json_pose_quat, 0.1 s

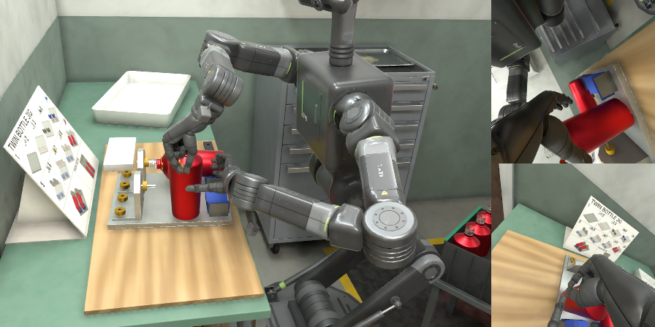R 457 177 213, -8 4 -100, 92 -37 -9, 0, tips 15 40 124, 16 54 125, 6 44 71, -10 41 63, -21 40 56. L 399 121 149, 73 -62 -29, 66 75 3, 96, tips 15 12 123, 21 -105 124, 4 -107 126, -12 -107 122, -28 -104 102. Base. Camera 554 1194 762, -21 -86 -46, -98 21 5
{"right": {"position": [0.457, 0.177, 0.213], "rotation": [0.041, -0.827, -0.560, 0.023], "gripper": 0.000, "thumb": [0.015, 0.040, 0.124], "index": [0.016, 0.054, 0.125], "middle": [0.006, 0.044, 0.071], "ring": [-0.010, 0.041, 0.063], "little": [-0.021, 0.040, 0.056]}, "left": {"position": [0.399, 0.121, 0.149], "rotation": [0.563, 0.292, 0.748, -0.197], "gripper": 0.096, "thumb": [0.015, 0.012, 0.123], "index": [0.021, -0.105, 0.124], "middle": [0.004, -0.107, 0.126], "ring": [-0.012, -0.107, 0.122], "little": [-0.028, -0.104, 0.102]}, "base": [0.000, 0.000, 0.000]}

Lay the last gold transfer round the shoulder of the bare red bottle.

{"right": {"thumb": [0.015, 0.041, 0.124], "ring": [-0.010, 0.041, 0.062]}, "left": {"position": [0.408, 0.113, 0.138], "rotation": [0.563, 0.292, 0.748, -0.196], "index": [0.021, -0.106, 0.124], "middle": [0.004, -0.106, 0.125], "ring": [-0.012, -0.106, 0.122], "little": [-0.028, -0.104, 0.103]}}
